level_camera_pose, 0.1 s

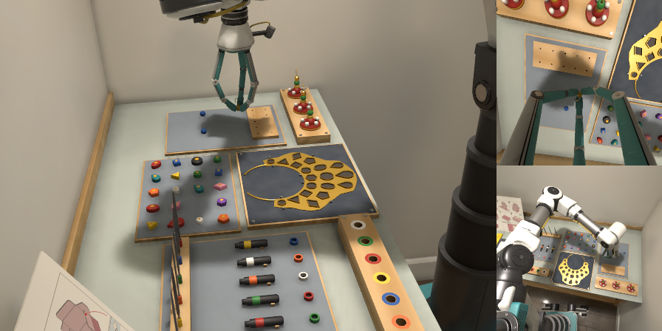R -45 570 1194, 0 100 0, -24 0 -97, 7, tips 0 -8 199, 9 5 199, -9 5 199. Base. Camera 658, -2 53 85, 100 4 0
R489643549500600500476500403007t500500500i500500500m500500500 B500500500

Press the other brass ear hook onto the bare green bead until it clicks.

R506639549500600500446500416000t500512496i485491493m516491493
